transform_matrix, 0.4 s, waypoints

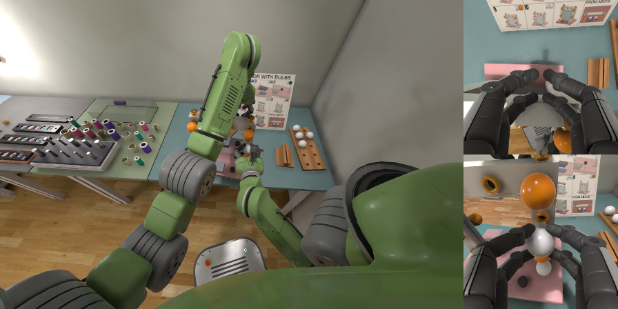R 435 -179 984, 89 -27 -36, -31 -95 -4, 12, tips 19 -14 145, 18 14 145, -18 15 145, -18 -14 145. L 566 -189 1069, 31 -15 -94, -43 -90 0, 4, tips 19 10 146, 18 -10 146, -18 -11 147, -18 11 147. Base. Camera 103 -22 1470, 55 -15 -82, -27 -96 0
right matrix: 0.328 -0.305 0.894 0.435 -0.145 -0.951 -0.272 -0.179 0.933 -0.041 -0.357 0.984; gripper: 0.012; thumb: 0.019 -0.014 0.145; index: 0.018 0.014 0.145; middle: -0.018 0.015 0.145; ring: -0.018 -0.014 0.145
left matrix: 0.846 -0.432 0.313 0.566 -0.406 -0.902 -0.147 -0.189 0.346 -0.003 -0.938 1.069; gripper: 0.004; thumb: 0.019 0.010 0.146; index: 0.018 -0.010 0.146; middle: -0.018 -0.011 0.147; ring: -0.018 0.011 0.147
base: 0.000 0.000 0.000

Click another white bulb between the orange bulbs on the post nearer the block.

right matrix: 0.328 -0.272 0.905 0.438 -0.158 -0.960 -0.231 -0.179 0.931 -0.068 -0.358 0.983; gripper: 0.000; thumb: 0.018 -0.008 0.143; index: 0.019 0.004 0.141; middle: -0.017 0.003 0.141; ring: -0.017 -0.003 0.141
left matrix: 0.847 -0.433 0.309 0.564 -0.407 -0.902 -0.147 -0.189 0.342 -0.001 -0.940 1.067; gripper: 0.005; middle: -0.018 -0.010 0.147; ring: -0.018 0.012 0.147
